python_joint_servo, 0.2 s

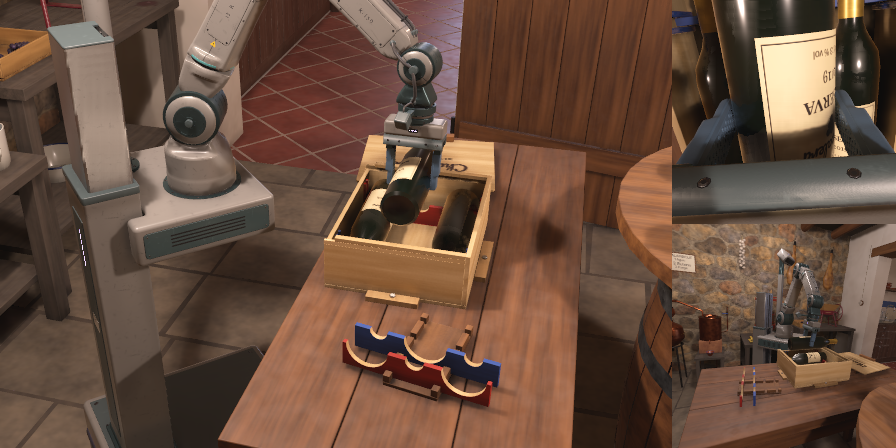R joints 33 21 -17 110 1 49 87, 359 -350 189, -7 -7 -100, -70 72 0, 73. Torso joints 515. Base. Camera -449 -1513 913, 42 76 -50, 87 -48 0
arm.servo_j([0.570, 0.367, -0.301, 1.920, 0.016, 0.863, 1.511])
arm.gripper.move(0.073)
torso.move(0.515)
base.move(0.000, 0.000, 0.000)

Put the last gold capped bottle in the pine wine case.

arm.servo_j([0.550, 0.371, -0.306, 1.935, -0.014, 0.843, 1.520])
arm.gripper.move(0.062)
